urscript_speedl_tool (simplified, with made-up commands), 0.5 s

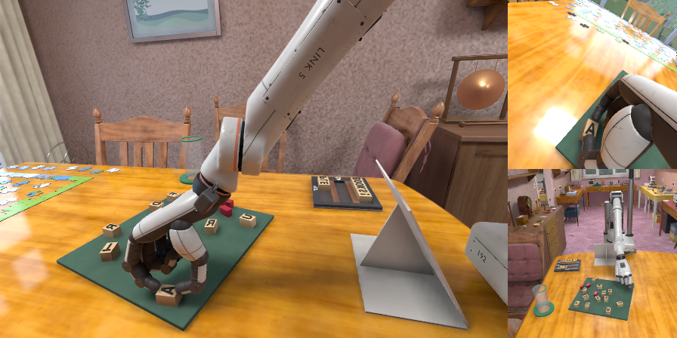R -166 350 334, -3 98 -18, -98 1 20, 16, tips 24 39 155, 25 91 157, 8 62 105, -14 57 94, -30 56 85. Base. Camera 376, -1 35 94, 100 4 0

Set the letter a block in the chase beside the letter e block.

speedl(in_tool([0.002, -0.008, -0.073, 0.00, 0.00, 0.00]), a=5)
rq_move(254)
set_thumb([0.002, 0.035, -0.012])
set_index([0.004, -0.028, -0.013])
set_middle([0.001, 0.000, -0.017])
set_ring([0.000, 0.000, -0.014])
set_little([0.002, 0.002, -0.013])
set_base([0.000, 0.000, 0.000])
